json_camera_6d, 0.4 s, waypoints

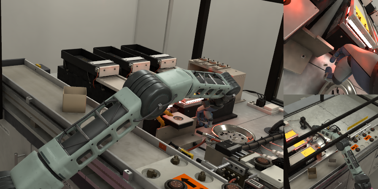R 248 130 1506, 3 96 27, -50 -22 84, 8, tips 15 25 90, 15 53 92, 6 37 62, -8 34 56, -18 33 50. Camera 644, 11 -93 -34
{"arm": {"position": [0.248, 0.130, 1.506], "rotation": [-0.864, 0.163, -0.476, -0.503, -0.222, 0.836], "gripper": 0.008, "thumb": [0.015, 0.025, 0.090], "index": [0.015, 0.053, 0.092], "middle": [0.006, 0.037, 0.062], "ring": [-0.008, 0.034, 0.056], "little": [-0.018, 0.033, 0.050]}}

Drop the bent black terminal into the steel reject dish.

{"arm": {"position": [0.244, 0.149, 1.525], "rotation": [-0.834, 0.193, -0.516, -0.551, -0.272, 0.789], "gripper": 0.008, "thumb": [0.014, 0.024, 0.090], "index": [0.014, 0.054, 0.092], "middle": [0.006, 0.037, 0.062], "ring": [-0.008, 0.034, 0.056], "little": [-0.017, 0.033, 0.050]}}
